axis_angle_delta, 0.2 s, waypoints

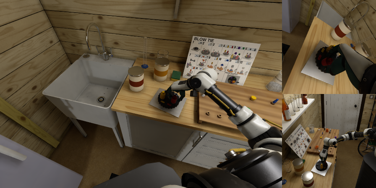R 430 -384 988, 0 -1 -100, 80 60 -1, 36, tips 15 21 124, 24 72 125, 6 72 125, -10 41 66, -21 39 59. Base. Head -21 48. Camera 64 -34 1548, 62 -24 -75, -36 -93 0

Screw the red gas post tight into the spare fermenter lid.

position: 0.1 -0.1 0.1; rotation: 0.00 0.00 1.00 22.5; gripper: 2.9; thumb: 0.0 0.5 0.0; index: 0.0 -0.5 0.0; middle: 0.0 -0.5 0.0; ring: 0.0 -0.1 0.1; little: 0.0 0.0 0.1
base: 0.0 0.0 0.0
